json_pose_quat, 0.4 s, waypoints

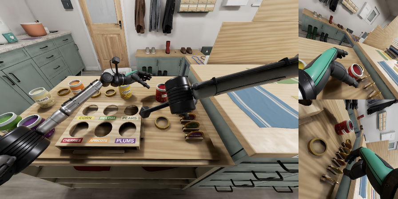R 444 -147 126, 0 -50 -87, 100 0 0, 22, tips 15 28 124, 24 65 125, 6 66 125, -9 41 66, -22 39 59. L 662 2 143, -11 -93 -35, -99 12 0, 96, tips 15 12 123, 21 -106 124, 4 -106 125, -13 -107 122, -28 -104 102. Base. Head 0 30. Camera 179 0 433, 75 0 -67, 0 -100 0
{"right": {"position": [0.444, -0.147, 0.126], "rotation": [0.185, 0.683, 0.682, -0.182], "gripper": 0.022, "thumb": [0.015, 0.028, 0.124], "index": [0.024, 0.065, 0.125], "middle": [0.006, 0.066, 0.125], "ring": [-0.009, 0.041, 0.066], "little": [-0.022, 0.039, 0.059]}, "left": {"position": [0.662, 0.002, 0.143], "rotation": [0.424, 0.546, -0.615, 0.380], "gripper": 0.096, "thumb": [0.015, 0.012, 0.123], "index": [0.021, -0.106, 0.124], "middle": [0.004, -0.106, 0.125], "ring": [-0.013, -0.107, 0.122], "little": [-0.028, -0.104, 0.102]}, "base": [0.000, 0.000, 0.000], "head": [0.001, 0.524]}

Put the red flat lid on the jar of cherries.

{"right": {"position": [0.476, -0.161, 0.095], "middle": [0.006, 0.065, 0.125], "ring": [-0.009, 0.041, 0.067], "little": [-0.021, 0.039, 0.059]}, "left": {"position": [0.658, -0.036, 0.101], "rotation": [0.421, 0.547, -0.617, 0.377]}}
